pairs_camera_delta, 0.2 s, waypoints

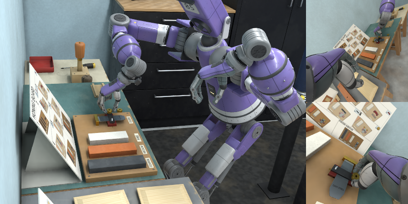R -186 32 1611, -8 89 45, -97 2 -23, 19, tips 15 29 125, 23 63 125, 7 63 125, -10 43 57. L 165 -11 1144, -9 89 45, 95 22 -23, 30, tips 15 -24 124, 21 -69 126, 4 -69 125, -12 -70 122. Base. Camera 834, 9 -89 -45

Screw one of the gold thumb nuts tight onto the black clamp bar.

R: position x=-1 y=+0 z=+1 rotation rx=-2.2 ry=+25.2 rz=+13.2 grip=-15 thumb thumb_x=+0 thumb_y=+7 thumb_z=-1 index index_x=+0 index_y=-2 index_z=+0 middle middle_x=+0 middle_y=-3 middle_z=-1 ring ring_x=+0 ring_y=+0 ring_z=+0 | L: position x=+0 y=+0 z=+0 grip=+1 thumb thumb_x=+0 thumb_y=+0 thumb_z=+0 index index_x=+0 index_y=+0 index_z=+0 middle middle_x=+0 middle_y=+0 middle_z=+0 ring ring_x=+0 ring_y=+0 ring_z=+0 | base forward=+0 left=+0 turn_left=+0.0
